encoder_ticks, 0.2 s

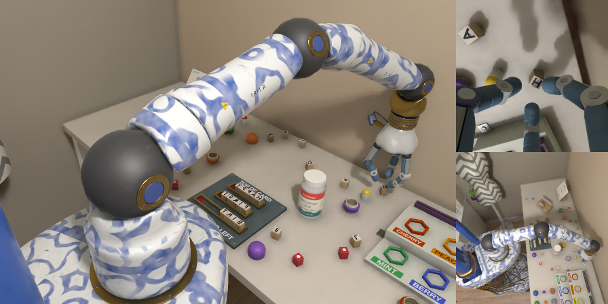R joints 19 70 -27 52 28 64 31, 596 -319 786, -1 0 -100, 28 -96 0, 27, tips 0 -21 147, 19 10 147, -19 11 147. Torso joints 507. Base. Camera -235 -273 1361, 75 34 -56, 42 -91 0
2269,2845,1737,2636,2372,2776,2400,27,0,-21,147,19,10,147,-19,11,147,507,0,0,2048

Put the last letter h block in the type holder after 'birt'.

2273,2869,1743,2617,2372,2767,2393,31,0,-23,147,20,11,147,-21,12,147,507,0,0,2048
